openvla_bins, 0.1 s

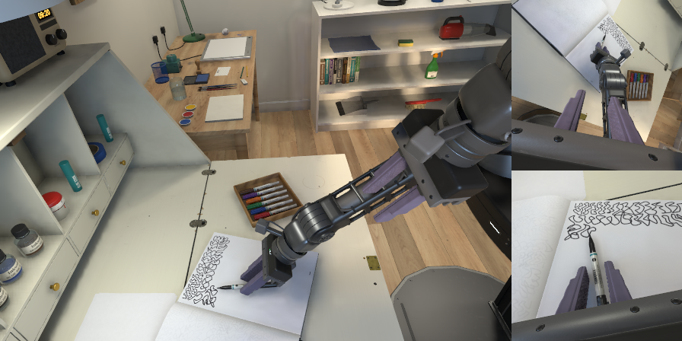R -22 277 833, -58 65 50, -1 -61 79, 26. L 183 45 505, -28 52 81, -22 -85 47, 36. Camera 758, -8 -78 -61

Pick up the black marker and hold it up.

128 128 128 128 128 128 37 128 128 128 128 128 128 84
